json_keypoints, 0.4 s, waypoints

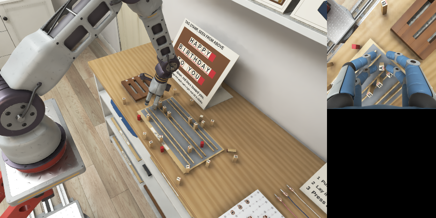R 686 154 57, -21 20 -96, 71 70 -1, 21, tips 18 -18 146, 18 18 147, -18 18 147, -18 -19 146. Base. Camera 294 -554 834, 38 59 -72, 85 -53 1
{"arm": {"points": [710.8, 129.7, 172.3, 671.2, 139.5, 57.6, 700.1, 168.2, 57.3], "thumb": [18.4, -18.3, 146.5], "index": [18.4, 18.5, 146.6], "middle": [-18.4, 18.5, 146.7], "ring": [-18.4, -18.5, 146.5]}, "base": [0.0, 0.0, 0.000]}

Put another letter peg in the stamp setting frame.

{"arm": {"points": [710.6, 129.7, 164.9, 676.0, 144.3, 50.1, 695.3, 163.4, 50.0], "thumb": [18.4, -10.7, 146.5], "index": [18.4, 10.9, 146.6], "middle": [-18.4, 10.9, 146.7], "ring": [-18.4, -11.4, 146.5]}}
